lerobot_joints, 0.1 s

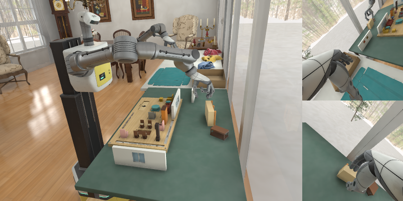R joints 100 45 -101 72 -95 47 -131, 765 -103 132, -1 -1 -100, 99 11 -2, 42, tips 14 22 134, 26 80 135, 7 80 135, -11 43 71. L joints -6 81 34 115 99 -83 -8, 474 541 236, 0 0 -100, -87 50 0, 104, tips 9 10 133, 25 -112 135, 7 -113 135, -11 -113 131. Torso joints 637. Base. Camera 786 -1186 596, -26 88 -41, 97 25 -8
{"right_j1.pos": 99.6, "right_j2.pos": 44.9, "right_j3.pos": -101.2, "right_j4.pos": 72.3, "right_j5.pos": -94.8, "right_j6.pos": 47.2, "right_j7.pos": -131.0, "right_grip.pos": 41, "right_thumb_x.pos": 13.9, "right_thumb_y.pos": 21.6, "right_thumb_z.pos": 133.7, "right_index_x.pos": 25.8, "right_index_y.pos": 80.0, "right_index_z.pos": 135.5, "right_middle_x.pos": 7.0, "right_middle_y.pos": 80.2, "right_middle_z.pos": 135.5, "right_ring_x.pos": -10.6, "right_ring_y.pos": 43.3, "right_ring_z.pos": 71.2, "left_j1.pos": -5.6, "left_j2.pos": 81.1, "left_j3.pos": 34.1, "left_j4.pos": 114.9, "left_j5.pos": 99.0, "left_j6.pos": -82.8, "left_j7.pos": -7.6, "left_grip.pos": 100, "left_thumb_x.pos": 8.8, "left_thumb_y.pos": 10.0, "left_thumb_z.pos": 133.1, "left_index_x.pos": 24.9, "left_index_y.pos": -112.4, "left_index_z.pos": 134.9, "left_middle_x.pos": 6.5, "left_middle_y.pos": -112.6, "left_middle_z.pos": 135.3, "left_ring_x.pos": -11.3, "left_ring_y.pos": -113.2, "left_ring_z.pos": 131.3, "t1.pos": 637.0, "forward.pos": 0.0, "left.pos": 0.0, "turn_left.pos": 0.0}

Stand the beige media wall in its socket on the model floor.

{"right_j1.pos": 96.0, "right_j2.pos": 43.1, "right_j3.pos": -99.6, "right_j4.pos": 64.4, "right_j5.pos": -92.3, "right_j6.pos": 44.5, "right_j7.pos": -139.1, "right_grip.pos": 41, "right_thumb_x.pos": 14.2, "right_thumb_y.pos": 21.4, "right_thumb_z.pos": 133.7, "right_index_x.pos": 25.8, "right_index_y.pos": 79.6, "right_index_z.pos": 135.5, "right_middle_x.pos": 7.0, "right_middle_y.pos": 80.3, "right_middle_z.pos": 135.4, "right_ring_x.pos": -10.5, "right_ring_y.pos": 43.4, "right_ring_z.pos": 70.7, "left_j1.pos": -5.7, "left_j2.pos": 81.1, "left_j3.pos": 34.3, "left_j4.pos": 115.0, "left_j5.pos": 99.0, "left_j6.pos": -82.9, "left_j7.pos": -7.6, "left_grip.pos": 100, "left_thumb_x.pos": 8.8, "left_thumb_y.pos": 9.9, "left_thumb_z.pos": 133.1, "left_index_x.pos": 24.9, "left_index_y.pos": -112.5, "left_index_z.pos": 134.8, "left_middle_x.pos": 6.5, "left_middle_y.pos": -112.5, "left_middle_z.pos": 135.3, "left_ring_x.pos": -11.3, "left_ring_y.pos": -113.2, "left_ring_z.pos": 131.3, "t1.pos": 637.0, "forward.pos": -0.1, "left.pos": 0.0, "turn_left.pos": 0.0}
